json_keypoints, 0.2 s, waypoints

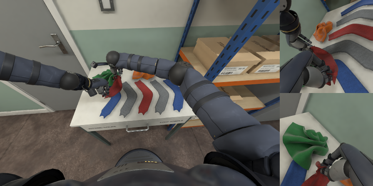R 641 118 902, 1 0 -100, 98 20 1, 0, tips 16 37 125, 22 50 126, 7 49 126, -12 47 121, -28 49 109. L 485 166 903, 3 -2 -100, -79 62 -3, 0, tips 15 -37 125, 22 -50 126, 5 -48 126, -12 -47 122, -28 -49 109. Base. Head -5 52. Camera 125 -7 1348, 61 -5 -79, -9 -100 0
{"right": {"points": [639.9, 117.9, 1022.0, 631.5, 116.4, 901.9, 651.1, 120.4, 902.2], "thumb": [15.8, 37.0, 125.0], "index": [21.6, 50.0, 125.6], "middle": [7.0, 49.4, 126.4], "ring": [-12.5, 46.8, 121.2], "little": [-27.6, 49.3, 109.1]}, "left": {"points": [482.0, 167.8, 1022.7, 477.5, 171.7, 902.4, 493.2, 159.4, 903.1], "thumb": [15.5, -37.2, 125.0], "index": [22.0, -50.3, 125.6], "middle": [5.2, -48.2, 125.8], "ring": [-12.4, -46.5, 122.0], "little": [-27.5, -48.9, 109.0]}, "base": [0.0, 0.0, 0.000], "head": [-0.088, 0.907]}

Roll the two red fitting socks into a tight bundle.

{"right": {"points": [639.8, 118.0, 1022.1, 631.4, 116.5, 902.0, 651.0, 120.5, 902.2], "thumb": [19.9, 75.6, 104.5], "index": [18.4, 27.5, 114.7], "middle": [4.8, 36.9, 119.2], "ring": [-12.4, 47.1, 121.6], "little": [-27.7, 49.7, 109.0]}, "left": {"points": [481.9, 167.9, 1022.7, 477.4, 171.8, 902.4, 493.1, 159.4, 903.1], "thumb": [19.8, -75.8, 104.6], "index": [18.8, -28.6, 114.3], "middle": [4.9, -36.8, 119.4], "little": [-27.5, -49.1, 109.1]}, "base": [0.0, 0.0, -0.006], "head": [-0.086, 0.907]}
